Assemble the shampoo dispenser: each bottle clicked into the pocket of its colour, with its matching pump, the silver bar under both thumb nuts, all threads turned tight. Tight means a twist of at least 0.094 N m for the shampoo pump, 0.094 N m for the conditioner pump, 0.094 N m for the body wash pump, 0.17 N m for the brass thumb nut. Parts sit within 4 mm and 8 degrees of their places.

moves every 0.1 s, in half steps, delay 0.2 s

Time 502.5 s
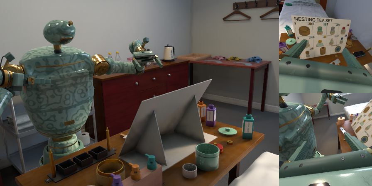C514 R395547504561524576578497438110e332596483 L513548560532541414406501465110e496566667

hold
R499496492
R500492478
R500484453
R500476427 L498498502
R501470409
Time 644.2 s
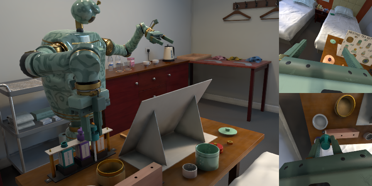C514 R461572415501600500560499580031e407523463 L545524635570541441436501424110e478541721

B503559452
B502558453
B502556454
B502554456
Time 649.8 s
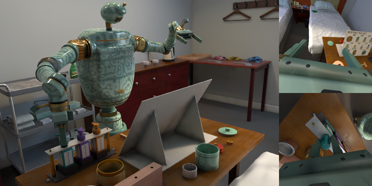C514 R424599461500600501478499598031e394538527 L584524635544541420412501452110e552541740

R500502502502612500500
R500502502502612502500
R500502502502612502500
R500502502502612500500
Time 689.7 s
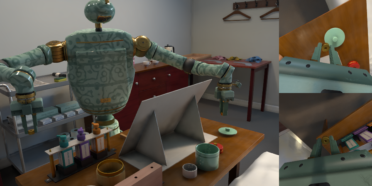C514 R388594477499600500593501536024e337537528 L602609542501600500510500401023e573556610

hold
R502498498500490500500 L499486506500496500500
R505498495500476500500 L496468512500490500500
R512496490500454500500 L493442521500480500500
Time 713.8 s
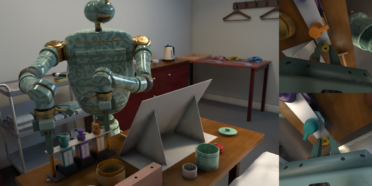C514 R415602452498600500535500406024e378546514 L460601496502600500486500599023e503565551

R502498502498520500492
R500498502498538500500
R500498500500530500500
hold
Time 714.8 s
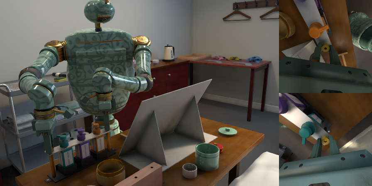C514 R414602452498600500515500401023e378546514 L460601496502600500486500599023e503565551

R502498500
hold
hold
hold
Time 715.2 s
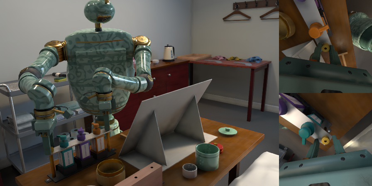C514 R414602452498600500512500401040e378546514 L460601496502600500486500599023e503565551

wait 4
L500498502500500500500
hold
hold
hold
L502500502500474498510
L504502503500444498500
L504500503498416498500
L502498500498398500500
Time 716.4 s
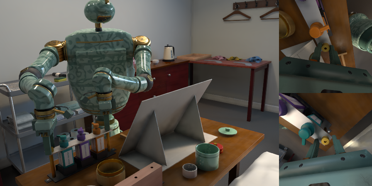C514 R415602452498600500512500401040e378546514 L460601496502600500479500598029e503564551

L500498500498392500500e505494497
L500498500498390500500
L500498502498388498500
L500498502498388498500
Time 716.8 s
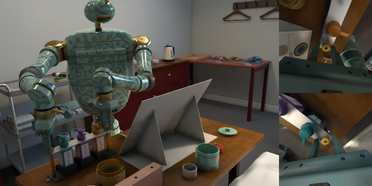C514 R415602452498600500512500401040e378546514 L460601496502600501420502560033e505563550

L500498500498390500500
L500498500498388500500e506496499
L500498500498388500500
L500498502498388498500
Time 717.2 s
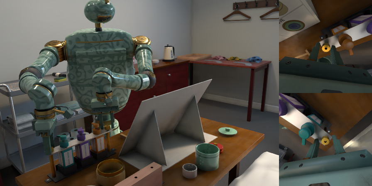C514 R415602452498600500512500401040e378546514 L460601497503600501400503492033e507561549

L502498502498390498500
L500498502498390500500
L500498500498388500500e505492497
L500498500498390498500
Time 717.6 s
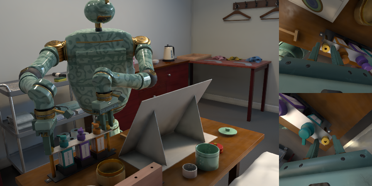C514 R415602452498600500512500401040e378546514 L460601497503600501447502415033e508559548

R500500502 L500498502498388500500
L500498502498388500500
L500498500498388500500
L500498500498390500500
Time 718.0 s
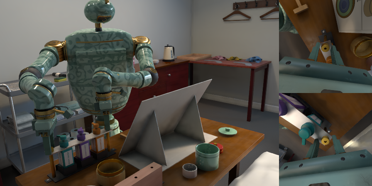C514 R415602452498600500512500401040e378546514 L460601497503600501527500404033e510556547

L500498500498388500500e505490497
L500498502498392500500
L500498502498410500500
L500498502500436500484
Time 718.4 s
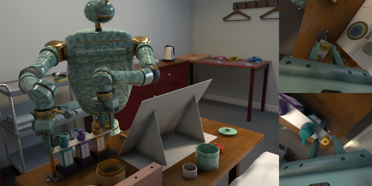C514 R415602452498600500512500401040e378546514 L460601496502600500590498456033e511553546

L500500502500488500500
L500500500500540500500
L502500500502580500500
L502500500502602500500
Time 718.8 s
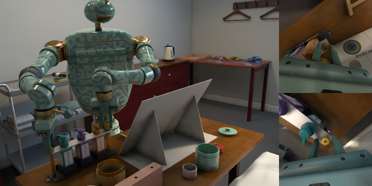C514 R414602452498600500512500401040e378546514 L460601497502600501600498498023e512552545

L502500500502610500492e491520507
L502500500502612500500
L502500500502612500500
L502500500502612500500
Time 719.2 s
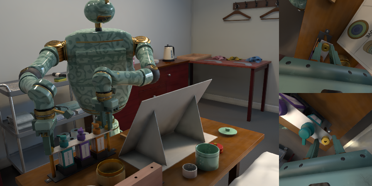C514 R414602452498600500512500401040e378546514 L460601497502600501582498443023e511554546

L502500500504612501500
L502500500504612501500
L502500502504610501500
L502500502504610501500e489516506
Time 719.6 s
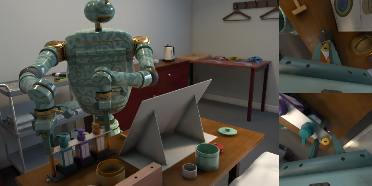C514 R415602452498600500512500401040e378546514 L460601497503600500502500400023e509557547

L502500502504610501500
L502502502504610501500
L502502502502612498500
L504502503502610498500
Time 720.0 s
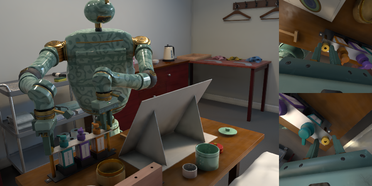C514 R414602452498600500512500401040e378546514 L460601496502600500436501423023e507560548

L504502503502612498500
L504502503504612499500
L504502503504610499500e487510506
L504502503502612500500
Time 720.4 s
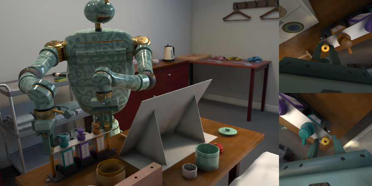C514 R414602452498600500512500401040e378546514 L460601496502600500400502507023e506562549

L504502503502612500500
L504502503502608500500
L504502503504592501500
L506502503504570501500
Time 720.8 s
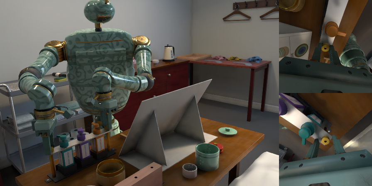C514 R414602452498600500512500401040e378546514 L459601496502600500438502578023e504564550

L506502503502540498500
hold
hold
L502498502500500500500
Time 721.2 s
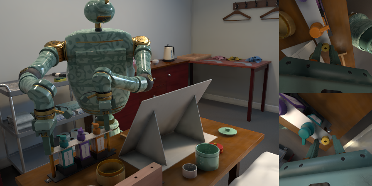C514 R414602452498600500512500401040e378546514 L459601496502600500486501599023e503564551

hold
hold
hold
L500498502500500500500
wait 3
L500498502500500500500
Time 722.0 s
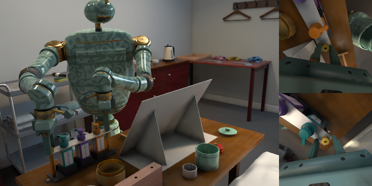C514 R415602452498600500512500401040e378546514 L459601496502600500487501599023e503564551

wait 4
L502500502500470498510
L504502503500440498500
L504502503500416500500
L504502503498398500500
L504502503498390498500
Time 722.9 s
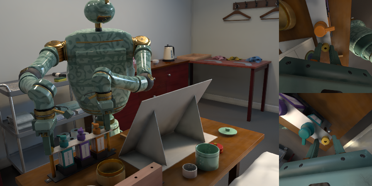C514 R414602452498600500512500401040e378546514 L459601496502600500459501591023e504564550

L502498500498388498500e505494497
L500498500498388500500
L500498502498390500500
L500498500498388500500
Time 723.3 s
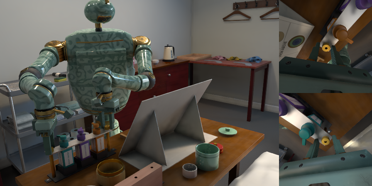C514 R415602452498600500512500401040e378546514 L460601497503600500406502533033e506562549

L500498500498390500500
L500498500498388498500e505492497
L500498502498388498500
L500500502498390500500
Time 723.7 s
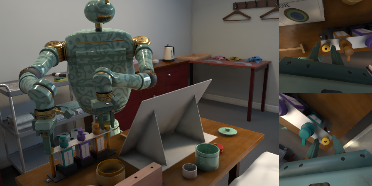C514 R415602452498600500512500401040e378546514 L460601496502600500412502452033e508560548

L500498502498390500500
L500498502498388500500
L500498500498388500500e505490497
L500498500498388500500
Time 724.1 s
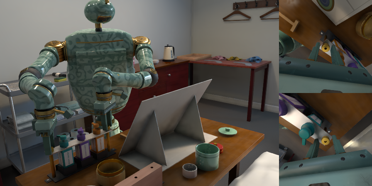C514 R415602452498600500512500401040e378546514 L460601497502600500476501403033e509558547

L500498502498390500500
L500500502498390500500
L500498500498390500500
L500498500498390500500
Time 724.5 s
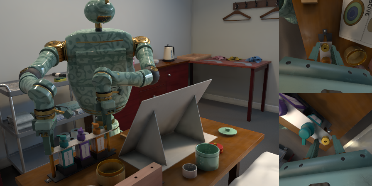C514 R415602452498600500512500401040e378546514 L460601497502600500556499417033e511555546

L500498502498390500500e503490496
L500498502500406500500
L500500502500436500484
L502500500500488500500
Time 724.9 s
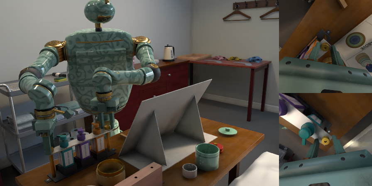C514 R415602452498600500512500401040e378546514 L460601496503600500597497475033e512552545

L502498500500542500500
L502498500500580500500
L502498500502602500500
L502498500502612500492
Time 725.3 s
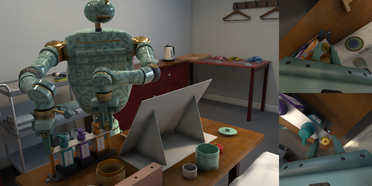C514 R414602452498600500512500401040e378546514 L460601497502600501599498487023e512552545

L502498500502614500500
L502498500502610500500e491518507
L502500500502610500500
L502500500502610500500
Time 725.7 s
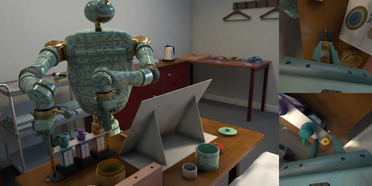C514 R414602452498600500512500401040e378546514 L460601497503600500551499414023e511554546

L502500500504610501500
L502500500504612501500
L502500502504612501500
L502500502504612501500
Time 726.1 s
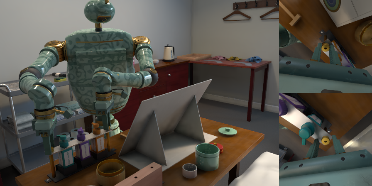C514 R415602452498600500512500401040e378546514 L460601497503600500482500402023e509557547

L502500502504612501500e487514506
L502500502502610498500
L502500502502610498500
L504500503502612498500
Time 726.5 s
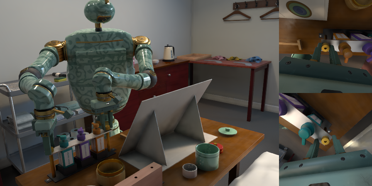C514 R414602452498600500512500401040e378546514 L460601496502600500415501447023e508560548

L504500503504612499500
L504500503504612499500
L504502503502612498500e489512504
L504502503502610500500
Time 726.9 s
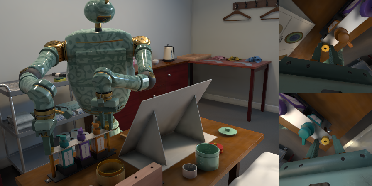C514 R414602452498600500512500401040e378546514 L460601496502600500407502537023e506562549

L504502503502606500500
L504502503502592500500
L504502503502572500500
L504502503502540498500
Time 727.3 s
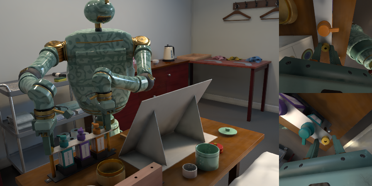C514 R414602452498600500512500401040e378546514 L459601496502600500454501589023e504564550

hold
hold
L500498502500500500500
hold
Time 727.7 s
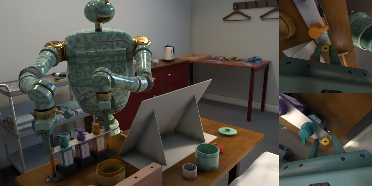C514 R414602452498600500512500401040e378546514 L459601496502600500486501599023e504564550

hold
hold
L504500503502476500510
L504500503500450500500
L504500501500422500500
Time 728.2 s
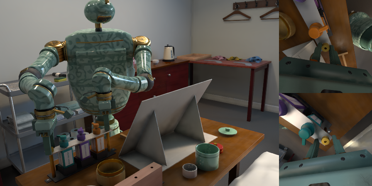C514 R415602452498600500512500401040e378546514 L459601496502600500485501599024e504564550

L500500500498400500500
L500500502498392498500
L500498502498390498500e505494497
L500498500498390500500
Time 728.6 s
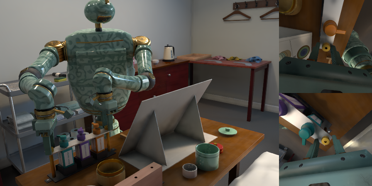C514 R415602452498600500512500401040e378546514 L460601496502600500430502571033e505563550

L500498502498390500500
L500498502498390500500
L500498500498390500500
L500498500498390500500e505492497
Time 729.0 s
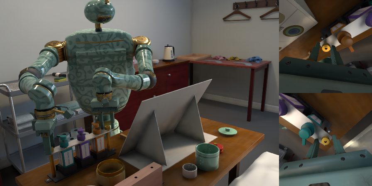C514 R415602452498600500512500401040e378546514 L460601497502600501400502507033e507561549

L500500502498390500500
L500498502498390500500
L500498500498392498500
L500498500498390498500
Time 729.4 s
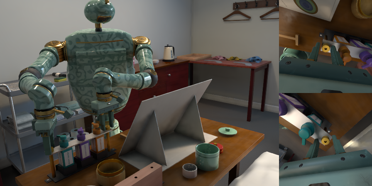C514 R415602452498600500512500401040e378546514 L460601497502600500435502424033e509559548

L500498502498390500500e505492497
L500498502498388500500
L500500502498388500500
L500498500498390500500
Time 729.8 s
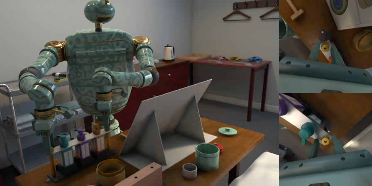C514 R415602452498600500512500401040e378546514 L460601497503600500511500401033e510556547

L500498500498390500500
L500500502498390500500
L500498502498390500500
L500498500498390500500e505490497
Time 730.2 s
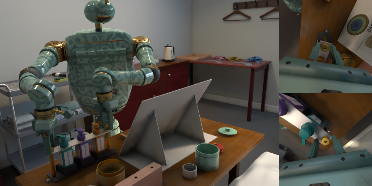C514 R415602452498600500512500401040e378546514 L460601496503600500581498441033e511553546

L500498500498394500500
L500498502498412500500
L500498502500442500484
L500498502500492500500
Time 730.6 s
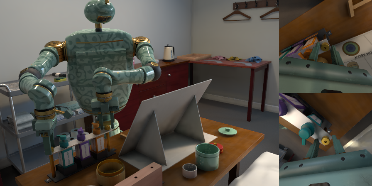C514 R415602452498600500512500401040e378546514 L460601496503600500599497515033e513550545

L500500502500542500500
L502500500500582500500
L502500500502604500500
L502500500502612500492
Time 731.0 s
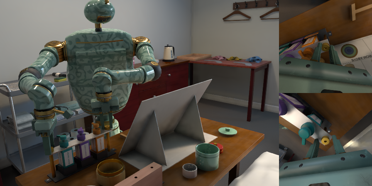C514 R414602452498600500512500401040e378546514 L460601497502600500599498510023e513549544

L502500500502612500500e493520507
L502500500502612500500
L504500501502610500500
L504500501502610500500
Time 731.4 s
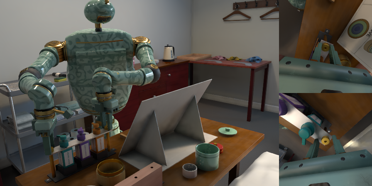C514 R414602452498600500512500401040e378546514 L460601497502600500581498442023e512553545

L504500501504612501500
L504500501504610501500
L504500501502610500500
L504500501502612500500e489516506
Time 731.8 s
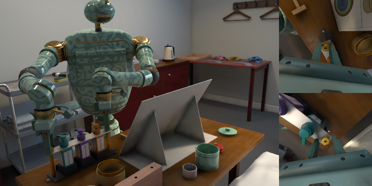C514 R414602452498600500512500401040e378546514 L460601497502600500502500400023e510556546

L504500501502612498500
L504502501502610498500
L504502501502610498500
L504502503502612498500
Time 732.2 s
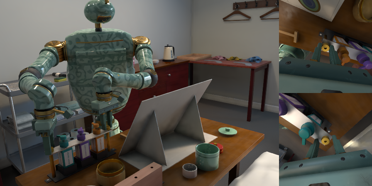C514 R414602452498600500512500401040e378546514 L460601496502600500427501432023e509559548

L504502503502612498500
L504502503504612499500e487512506
L504502503504610499500
L504502503502610498500
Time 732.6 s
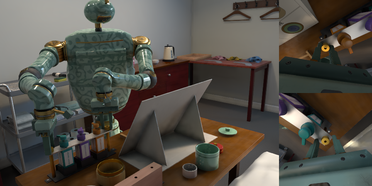C514 R414602452498600500512500401040e378546514 L460601496502600500400502498023e508561549

L504502503502608500500
L504502501502596500500
L502502500500574500500
L502502500500544500500
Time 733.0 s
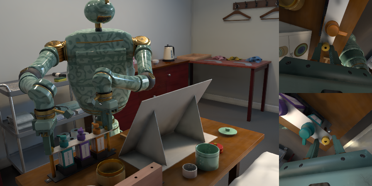C514 R415602452498600500512500401040e378546514 L460601497502600501435501576024e505563550

hold
hold
hold
L500500500500520500490
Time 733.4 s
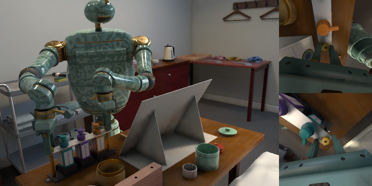C514 R415602452498600500512500401040e378546514 L460601497502600500457501590023e505563550

L500502500500538500500
L500500500500530500500
hold
hold
